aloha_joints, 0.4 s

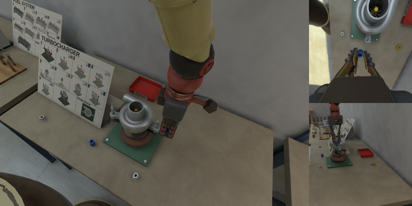R joints 48 14 43 93 1 29 -125, 374 -377 225, 1 1 -100, 97 -25 1, 18. Torso joints 412. Base. Camera 115 -308 672, 63 -4 -78, 5 -99 9
[0.839, 0.250, 0.757, 1.620, 0.020, 0.511, -2.180, 0.14, 0.412, 0.000, 0.000, 0.000]

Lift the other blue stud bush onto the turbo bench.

[0.942, 0.384, 0.823, 1.556, 0.011, 0.368, -2.275, 0.00, 0.412, 0.000, 0.000, 0.000]
